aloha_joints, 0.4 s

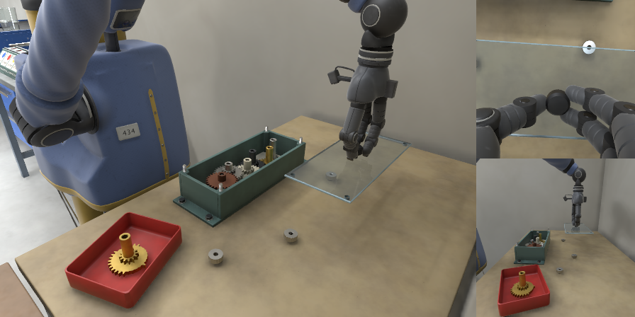R joints 137 0 -120 80 -70 50 77, 771 140 965, 1 -1 -100, 0 100 -1, 17, tips 0 -21 175, 15 21 178, -15 17 177. Torso joints 353. Base. Camera 1000 -501 1283, -58 65 -48, 74 67 0
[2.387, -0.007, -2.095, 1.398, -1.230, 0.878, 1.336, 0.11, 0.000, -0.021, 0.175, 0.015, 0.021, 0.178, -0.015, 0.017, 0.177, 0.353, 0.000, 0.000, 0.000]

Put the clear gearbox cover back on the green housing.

[2.435, 0.141, -1.970, 1.686, -1.229, 0.814, 1.510, 0.02, 0.000, -0.002, 0.167, 0.015, 0.005, 0.172, -0.015, 0.001, 0.171, 0.354, 0.000, 0.000, 0.000]
